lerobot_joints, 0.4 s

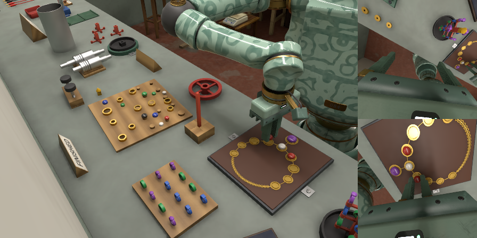R joints 99 34 -97 121 117 -102 53, 399 -105 906, 1 0 -100, 92 -40 1, 17. L joints 120 51 -90 108 152 -127 104, 457 242 1087, 0 0 -100, 0 -100 0, 110. Torso joints 275. Base. Camera 944 49 1450, -58 -47 -66, -57 82 -8
{"right_j1.pos": 99.2, "right_j2.pos": 33.5, "right_j3.pos": -96.6, "right_j4.pos": 121.4, "right_j5.pos": 116.9, "right_j6.pos": -101.9, "right_j7.pos": 53.5, "right_grip.pos": 15, "left_j1.pos": 120.5, "left_j2.pos": 51.3, "left_j3.pos": -89.5, "left_j4.pos": 108.1, "left_j5.pos": 152.4, "left_j6.pos": -126.8, "left_j7.pos": 103.6, "left_grip.pos": 100, "t1.pos": 275.0, "forward.pos": 0.0, "left.pos": 0.0, "turn_left.pos": 0.0}

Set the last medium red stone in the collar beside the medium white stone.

{"right_j1.pos": 97.5, "right_j2.pos": 33.7, "right_j3.pos": -97.2, "right_j4.pos": 121.5, "right_j5.pos": 114.5, "right_j6.pos": -101.1, "right_j7.pos": 53.3, "right_grip.pos": 10, "left_j1.pos": 120.5, "left_j2.pos": 51.3, "left_j3.pos": -89.5, "left_j4.pos": 108.1, "left_j5.pos": 152.5, "left_j6.pos": -126.8, "left_j7.pos": 103.6, "left_grip.pos": 100, "t1.pos": 275.0, "forward.pos": 0.0, "left.pos": 0.0, "turn_left.pos": 0.0}
